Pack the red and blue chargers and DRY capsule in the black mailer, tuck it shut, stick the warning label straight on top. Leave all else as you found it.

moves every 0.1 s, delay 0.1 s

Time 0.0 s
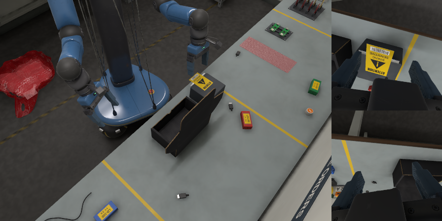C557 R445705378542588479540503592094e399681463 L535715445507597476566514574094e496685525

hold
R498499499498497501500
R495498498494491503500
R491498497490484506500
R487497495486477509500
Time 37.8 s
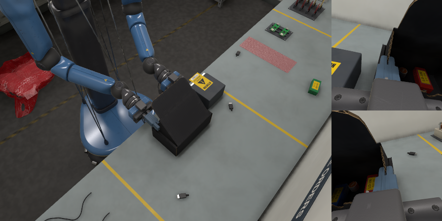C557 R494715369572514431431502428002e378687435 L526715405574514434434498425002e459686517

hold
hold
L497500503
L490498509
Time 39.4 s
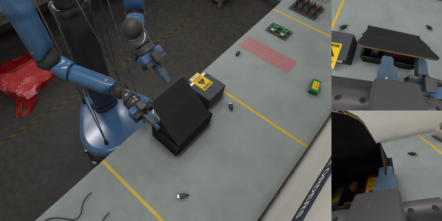C557 R494715370572513432431501428002e378687435 L501687404552571452432500427000e464687501

L504494484514500514500
L503506491508500508500
L501514497503500503500
L500513501
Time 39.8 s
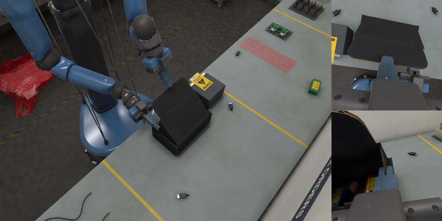C557 R494715370572513432431501427002e378687435 L502685397535588467431500428000e469683478

L497512503498500499500
L495514504496500496500
L495518504494500494500
L495521504492500492500
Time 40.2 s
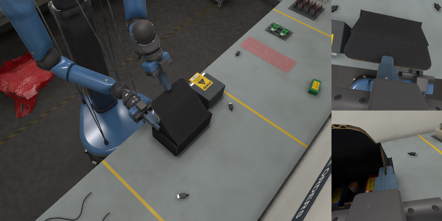C557 R494715370572513432431501428002e379687435 L501691399536586465431500428000e467685484

L497523503492500491500
L499524501492500491500
R500501501 L500522500492500492500
L501520499493500493500
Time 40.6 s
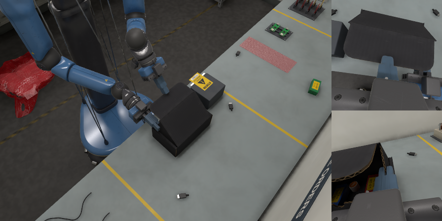C557 R494715369571513431430501428002e379687434 L499701400548575454431500428000e464687502

L500511499495500495500
L499499501
L498490502500500500500
L498488502502500502500
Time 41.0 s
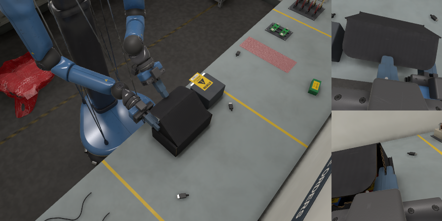C557 R494715369571513431431501428002e379687434 L499703400552569450431500428000e463687505

R500501500501499500520 L499491501502500502500
L500496500501500501500
hold
hold
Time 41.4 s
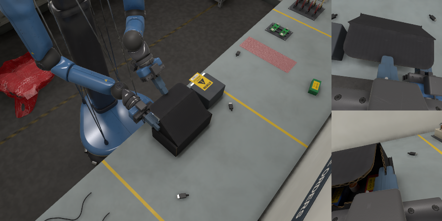C557 R494715370572513432431501428002e379687435 L499700401551572452431500428000e464687503

R500500500501500500500
R500500500
R496499504
R490498510
